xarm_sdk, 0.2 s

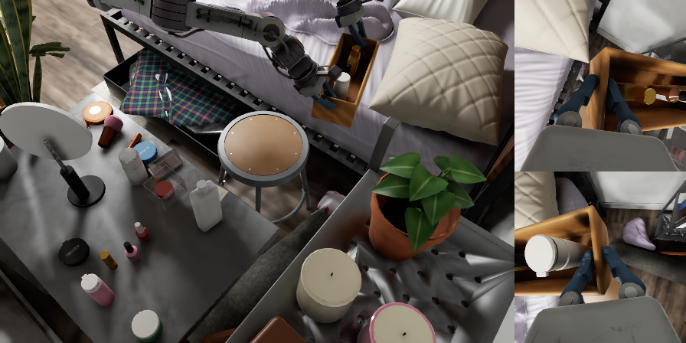R 638 -140 927, 62 20 -76, 18 -98 -11, 7. L 628 125 926, 59 -14 -79, -3 -99 16, 8. Base. Camera 817 -855 1652, -27 50 -82, 88 47 -1
right.set_servo_cartesian([638.1, -139.9, 927.2, -171.8, -39.9, 5.2])
right.set_gripper_position(87)
left.set_servo_cartesian([627.8, 124.6, 926.3, 168.6, -36.1, 5.3])
left.set_gripper_position(90)
base.move(0.0, 0.0, 0.0)

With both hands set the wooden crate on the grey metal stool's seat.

right.set_servo_cartesian([626.0, -139.2, 920.1, -171.5, -40.1, 5.0])
right.set_gripper_position(0)
left.set_servo_cartesian([615.8, 125.4, 919.3, 168.4, -36.1, 5.1])
left.set_gripper_position(1)
base.move(0.0, -0.1, 0.0)
